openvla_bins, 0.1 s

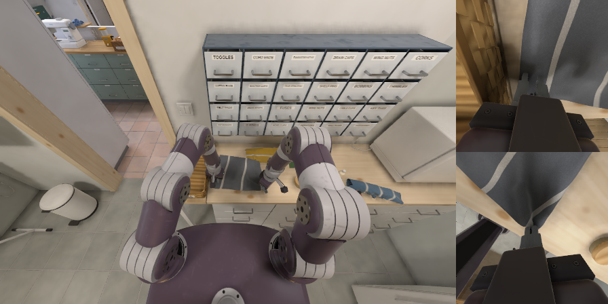R 199 191 825, -2 61 79, 71 -55 45, 2. L -69 164 912, 2 55 84, 97 18 -14, 18. Base. Head 0 52. Camera 831, 0 -62 -78

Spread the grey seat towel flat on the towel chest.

130 133 130 128 125 123 8 127 135 123 126 125 124 49 128 128 128 128 128
